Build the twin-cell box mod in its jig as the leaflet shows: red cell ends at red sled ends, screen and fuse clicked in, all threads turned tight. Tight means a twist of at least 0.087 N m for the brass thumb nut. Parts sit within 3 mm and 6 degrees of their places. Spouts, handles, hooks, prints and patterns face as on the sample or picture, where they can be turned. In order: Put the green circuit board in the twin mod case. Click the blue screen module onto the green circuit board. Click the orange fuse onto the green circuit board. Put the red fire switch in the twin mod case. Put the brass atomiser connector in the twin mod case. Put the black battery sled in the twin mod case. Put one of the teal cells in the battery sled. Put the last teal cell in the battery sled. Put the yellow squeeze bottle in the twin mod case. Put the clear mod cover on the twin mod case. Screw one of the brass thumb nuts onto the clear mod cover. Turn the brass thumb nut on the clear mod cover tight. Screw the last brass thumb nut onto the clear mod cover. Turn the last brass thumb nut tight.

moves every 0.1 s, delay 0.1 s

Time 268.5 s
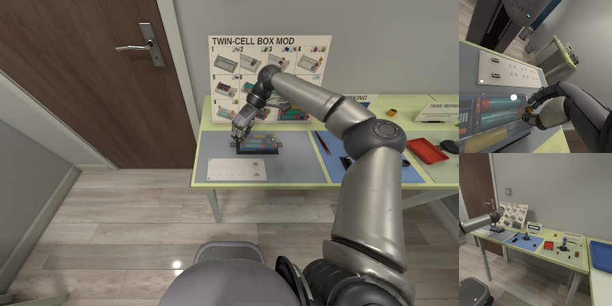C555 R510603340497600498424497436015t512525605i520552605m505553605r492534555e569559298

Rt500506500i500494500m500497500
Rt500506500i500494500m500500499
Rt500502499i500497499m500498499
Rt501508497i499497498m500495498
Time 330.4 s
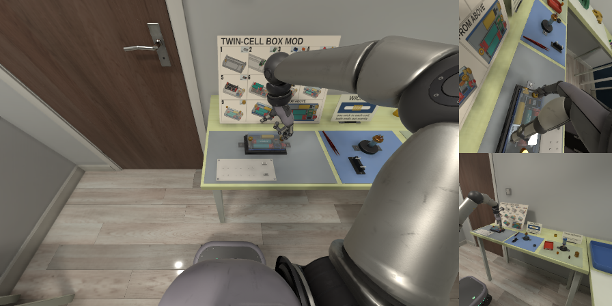C555 R537596345471594518581534452080t513493604i520586605m505587606r492534555e557523282

Rm501499499
R499499498500497500500t500505500i500498500m501498499
R498499493499478498500t500513500i500490500m501490500
R498498486499457496500i500490500m500488500e512493487
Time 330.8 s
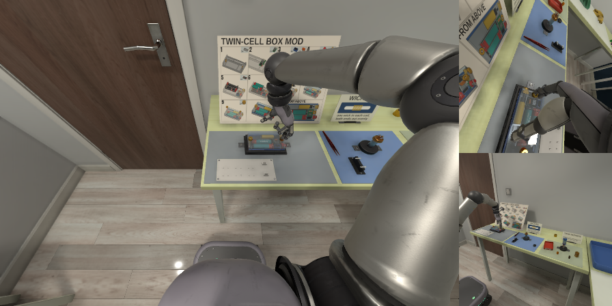C555 R537596345470594517582534454076t513496605i520584606m505585605r492534555e557523282

R499499482499441494500t499510499i500490499m500488500e520492481
R502500481500435494500t499512500i500490500m500488500e527494477
R506501483501433494500t500514500i500489500m500488500e532498475
R508502485501433494500t500513500i500488500m500488500e537502473
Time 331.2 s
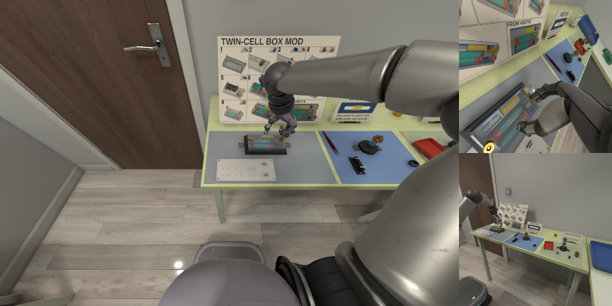C555 R537597339472596496595528515046t512511604i520570606m505570605r492534555e563521277

R510502488503433495500t500511500i500488500m500488500e542509473
R512502490504433495500t500502500i500498500m500498500e547516473
R512502494505433496500t502516496i499491498m500492497r500500499e550525473
R512502497505433497500t500503500i500495500m500496500r500500501e550533475
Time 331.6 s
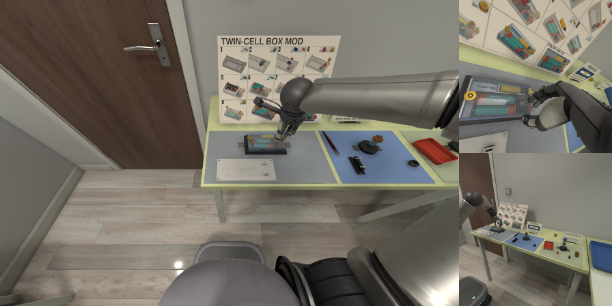C555 R542597334487598483556522580025t512522604i520560606m505559605r492534555e577523268

R511503501505433498500t501513496i499491498m500492498r500500499e546540479
R511503503506433499500t499496502i501500501m500500502r500500501e541545483
R509503505506433501500t501507498i500496499m500496499r500500499e533546490
R507502507506433502500t502517493i499491497m500492496r500500498e524542498
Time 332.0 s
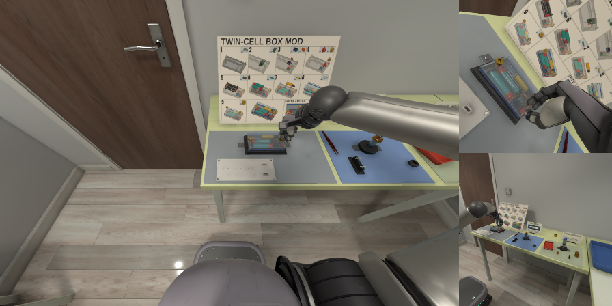C555 R546598335502599485482515597010t513530603i519553605m505553605r492534555e593535260

R505501508505433503500t500495501i500501500m500501500r500500501e514535508
R503502508505433504500m500504502r500500501
R500502508504433505500i501506502
R498502507503432506500
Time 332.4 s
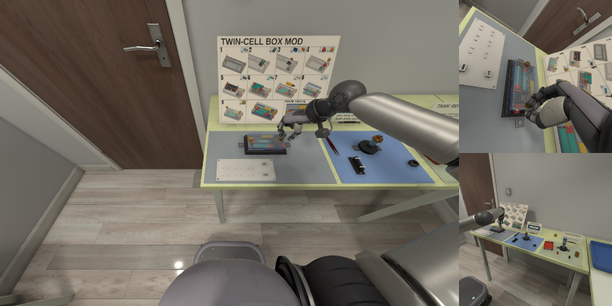C555 R548599337507600494418509557011t513529604i519553605m505553605r492534555e599548262

R496501506502432506500
R494502504501432507500
R494502502500432507500
R494503501499436506500
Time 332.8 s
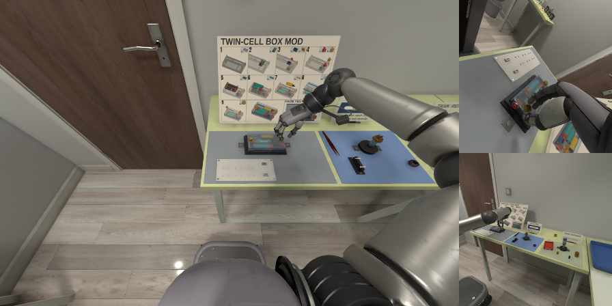C555 R547600339501600499402501481016t513525604i520554605m505554605r492534555e592551275

R495505500499455504500
R497508499499476502500
R499507499e497507504
R500505499
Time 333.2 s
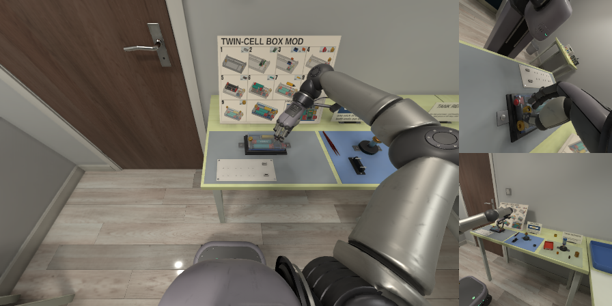C555 R546602339497600498423496436016t513525604i520554605m505554605r492534555e582553287

hold
hold
hold
Rt500505500i500495500m500495500
R500500499501503499500
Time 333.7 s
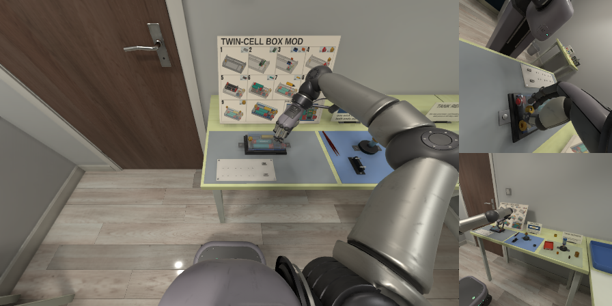C555 R546603340497600498424496436016t513525604i520554605m505554605r492534555e582554288

R500500499501519499500i500495500m500495500
R500500499500537500500t499500500i500499500m500495500
R500501498500552500500t500505499i500498499m500498499
R500501498500557500500t501511496i499495498m500495497r500500498
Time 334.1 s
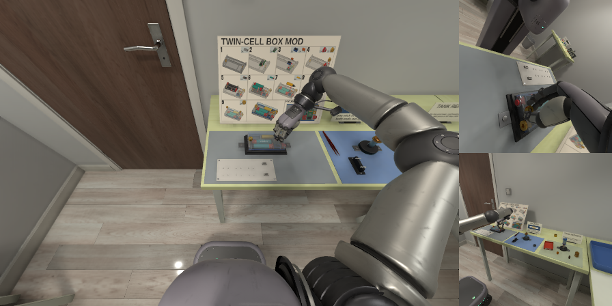C555 R546603340498600499413497450010t512527605i520550606m505550606r492534555e586554284

R500501498500558500500t503518493i499492497m500493496
R499500499500558501500m499492496r500500497e528502456
R499500499500558501500m499491496
R498500499500558501500t504515495m499490496r500500498
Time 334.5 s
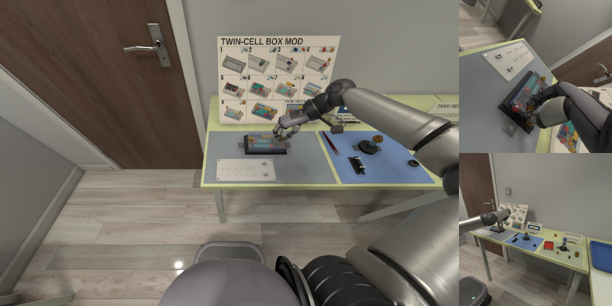C555 R546603339498600501401498515006t511530604i520547604m506550605r492534553e596553270

R498500499500556500500r500500498
R498500499501554501500t505514495i498495498r500500498e504487478
R498500499501552501500
R498501499500552501500t507515495r500500498e494480495
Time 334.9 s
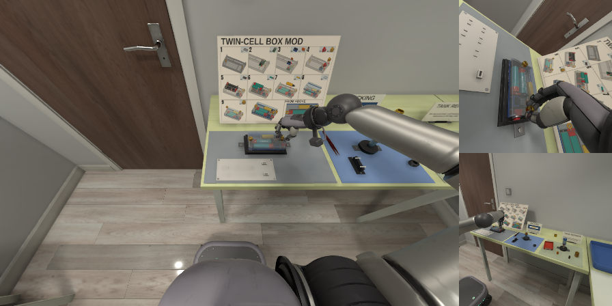C555 R546603339499600502432497573005t510530604i520547604m505550605r492534551e601550259

R499500500500554500500e488477505
R499501501500556500500t513516495r500501498
R500501501500558500500
R500501501500559500500e466468530
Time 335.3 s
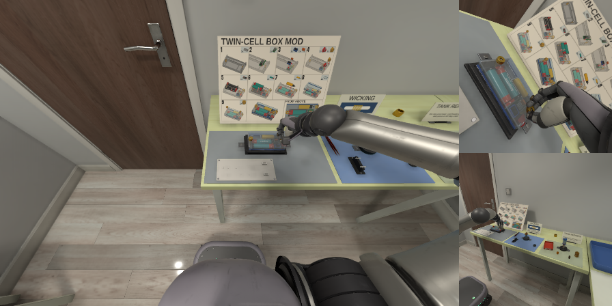C555 R545603339500600503486497599004t508531603i520545604m505551605r492534549e597542259

R500501501500559500500i498494498m499487494r500501499
R501501501500559500500t507514495m500488495
R501501500500559499500t500510496i499498499m500488495
R501500498500559499500t495508496i500498499m500490496
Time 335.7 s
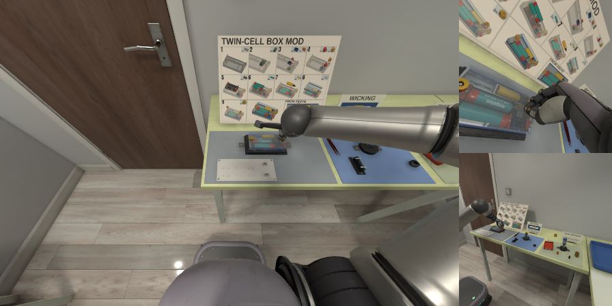C555 R545603340501600503552496586000t520538602i518542603m505551605r492536548e585532269

R499500497500547499500
R498500496499528500500m499492497
hold
hold
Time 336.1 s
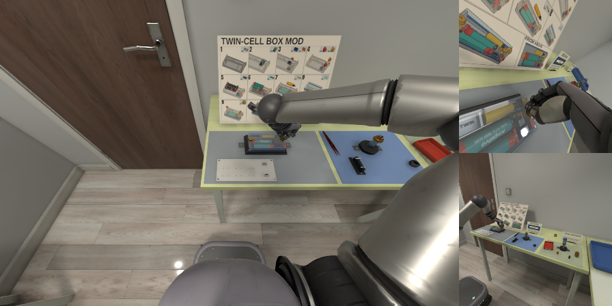C555 R546603340504600503589495544000t520540601i519546604m505548605r492536547e571527279

hold
R498501497t495505498m500493497
R498501498t494496501i500501500m500500499r500500502
Rt493481503i501513501m500512500r500498505
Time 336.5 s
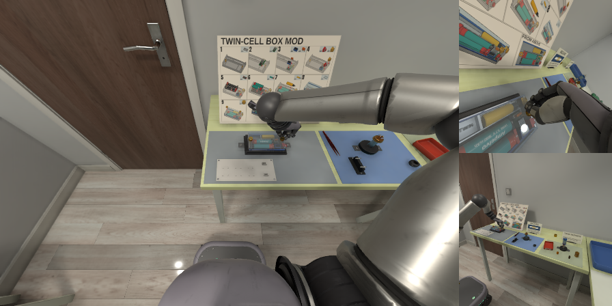C555 R545603340503600503591496542000t520540601i519546604m505548605r492536547e570527279

R498500497t492472504i502517501m500518501r500498506
R498497497499500500500t492469504i501519501m500518501r500498506
R498493497499497500500t493474501i499513500r500500504
R496490496500480499500t495482499i499506500
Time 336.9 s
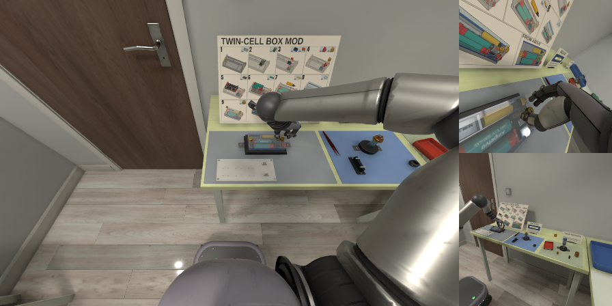C555 R546603340503600502591496542032t515519605i521562606m505564606r492534553e570527279

R493488494501460498500t499497500e528499474
R493491491502445497500t501504500e543506464
R495494488503440498500e552518458
R499498487503439498500t501504500e558531453
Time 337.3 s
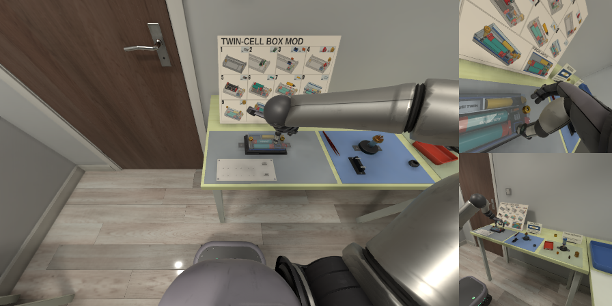C555 R544600339504600504569494572050t511506604i520568606m505568606r492534556e578527272

R501498486503439499500e561550451
R505499487503442499500e557565453
R508499488503445500500e546571458
R511501491503447500500e533574468
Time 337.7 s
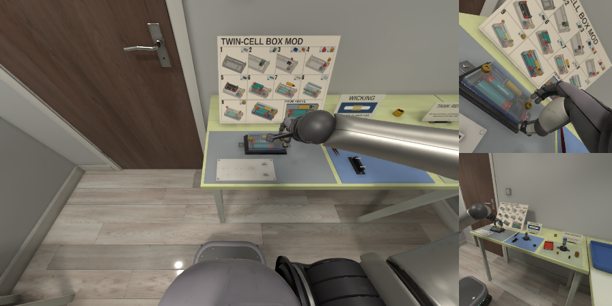C555 R544599334500600509505491599046t512510604i520568606m505568606r492534556e598541256

R513504494503448501500e521563477
R515507496503453501500e511542485
R511505498503469501500e504520492
R505502499502484500500e501507498
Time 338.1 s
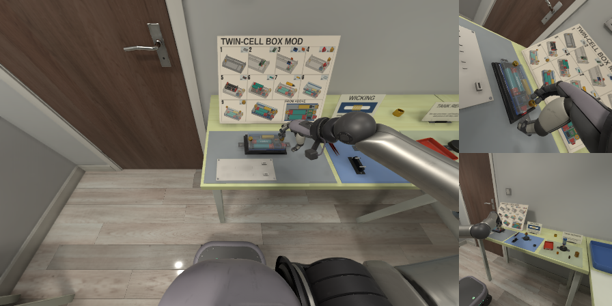C555 R548600332493599510447487584046t512510604i520568606m505568606r492534556e607563247

hold
hold
R499500500
hold
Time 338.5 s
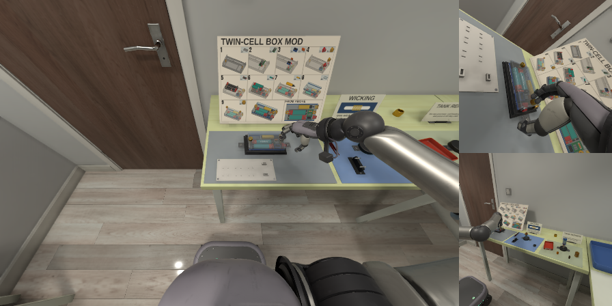C555 R550601332491599511436486576046t512510604i520568606m505568606r492534556e607565246

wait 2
R500501501
R500503503
R500505503
R499506502
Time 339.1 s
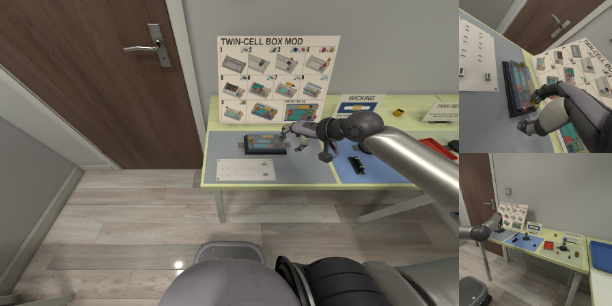C555 R550601332491599511436486576046t512510604i520568606m505568606r492534556e607565247

R499509500
R499514498500501500500
R497515497499504500500
R495514496498509500500
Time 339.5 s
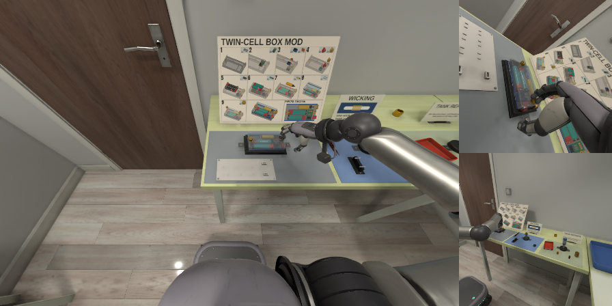C555 R550602333491599513436484576046t512510604i520568606m505568604r492534556e607565247

R491513495496518499500
R487512495496527499500m501499503
R484512496495536499500m501499504
R482512498496542500500m502499504
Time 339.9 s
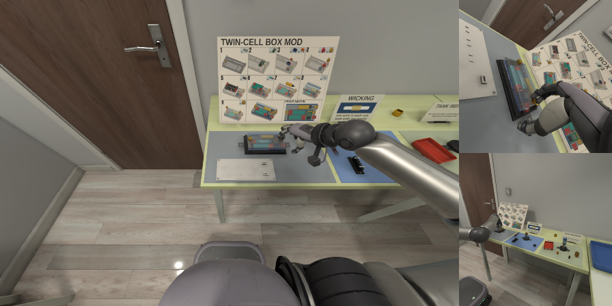C555 R548603332493599515451483586046t512510604i520568606m504569603r492534556e607566247

R481512500496546500500m502499505
R481512502497544501500
R485512502497531501500m503499505
R490513502497516501500m503500505
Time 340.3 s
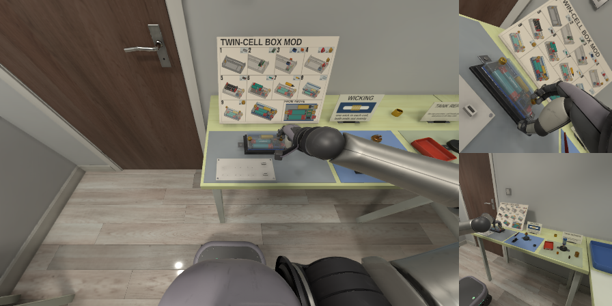C555 R543603332501599517500483599045t512510604i520568606m503568604r492534556e602552256

hold
Rm504501504
R495514500
Rm505502504
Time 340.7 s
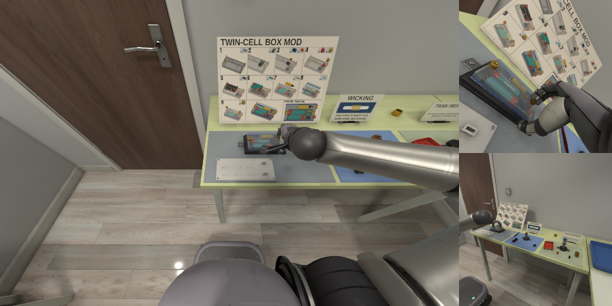C555 R542602333504598518515481597045t512510604i520568606m503567605r492534556e598546262

hold
R497512500
R498510500m506502503
R498505500
R498501500m506502503
R497497500m506502502
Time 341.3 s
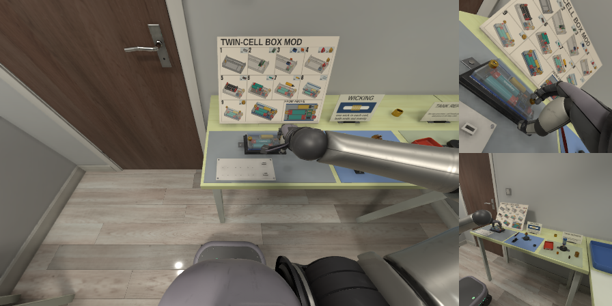C555 R543602332503598517515482597045t512510604i520568606m505568606r492534556e599546261

R498493501497498501500
R499488500498497501500m502501500
R500484500499496501500m498500498
R500487499m496499498
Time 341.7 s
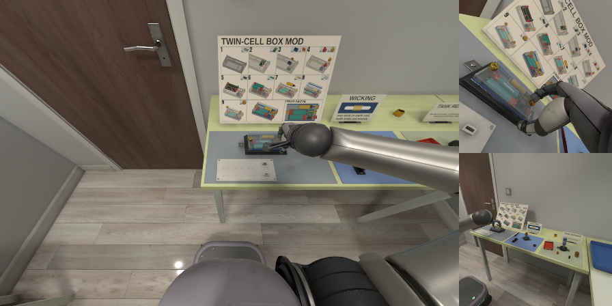C555 R543600331502599514513485598046t512510604i520568606m510569608r492534556e599546258

R500493500500498500500m496499498
hold
hold
hold
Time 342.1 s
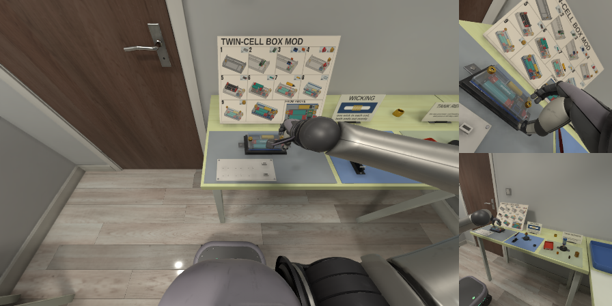C555 R543597332501599514510486598046t512510604i520568606m506568606r492534556e600546257

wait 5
R497497503498498500500t500492500i500508500m500509500
R495492507495497500500t500484500i500517500m500517500
R492485512492494500500t501481499i500517500m500520500
R490481515491493500500
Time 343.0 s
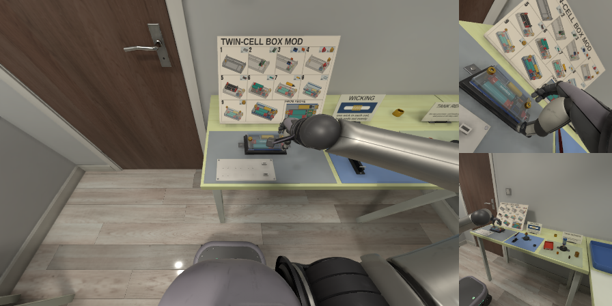C555 R542596332501599512509488599060t512503605i520576606m506576606r492534556e599545257

R490481515491493500500i500505498
R492485512493494500500
R495491507
hold
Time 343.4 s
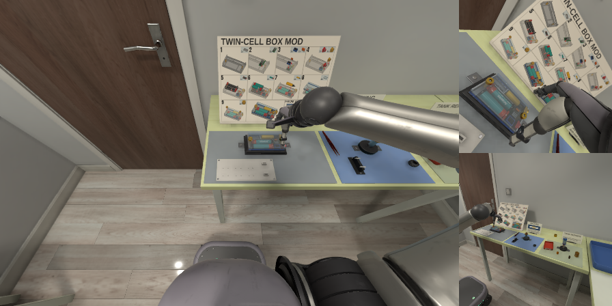C555 R540590337501600502501498600080t513490603i520585605m506590606r492534556e595539261

hold
hold
hold
hold
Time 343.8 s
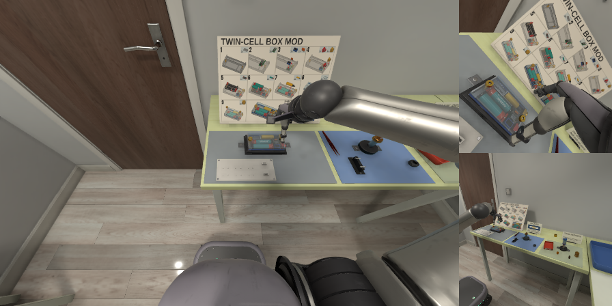C555 R539589338500600501500499600080t513490603i520586605m506590606r492534556e594538262

hold
hold
hold
hold
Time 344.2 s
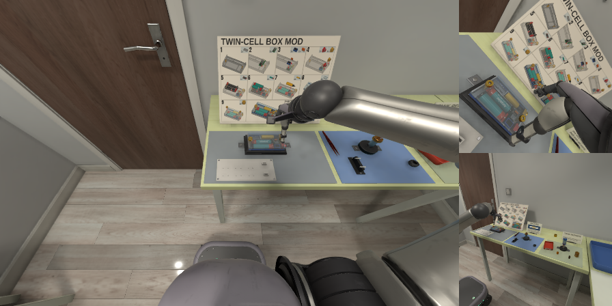C555 R539589338500600501500499600080t513490603i520586605m506590606r492534556e594539262

hold
